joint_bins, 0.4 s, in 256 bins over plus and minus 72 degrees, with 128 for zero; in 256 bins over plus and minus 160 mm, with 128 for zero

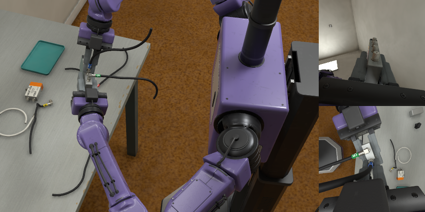R joints 141 25 57 100 -26 -63 -27, 495 -4 1150, 20 38 -91, 96 12 26, 11. L joints 73 57 97 116 5 -16 -114, 506 4 1109, 31 -95 0, 92 30 26, 24. Torso joints 765. Camera 231 833 2049, 4 -63 -78, -99 -11 4

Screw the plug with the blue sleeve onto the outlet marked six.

155 111 107 142 129 158 189 1 128 128 128 128 128 128 128 1 128
